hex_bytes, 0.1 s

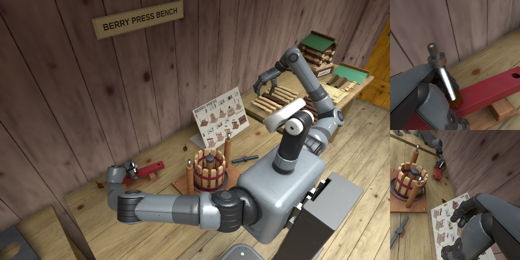R 360 654 1049, 0 100 0, -100 0 -4, 47, tips 17 15 124, 26 79 125, 6 78 124, -13 40 66. L -335 994 785, 35 92 18, 45 1 -90, 56, tips 16 -10 124, 27 -83 125, 6 -83 125, -13 -40 67. Base. Camera 1057, -1 66 75, 100 1 0

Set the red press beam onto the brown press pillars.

8008008008008008008298008008008008008008008008008008008008008008008008008007637FF7CA8007FC81B80080082A800800800800800800800
